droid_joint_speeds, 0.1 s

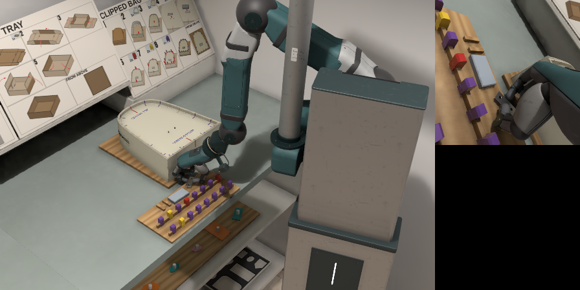R joints -96 54 124 -38 -6, 3 465 813, 6 5 -100, -18 98 4, 4, tips 18 33 106, 18 60 108, 6 44 65. Torso joints 717. Base. Camera -1245 -62 1979, 75 27 -60, 34 -94 1

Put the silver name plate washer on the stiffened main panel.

[0.00, -0.18, 0.09, 0.08, 0.00, 0.99, 0.000, 0.000, 0.000, 0.000, 0.000, 0.000, 0.000, 0.000, 0.000, 0.001, 0.000, 0.000, 0.00]
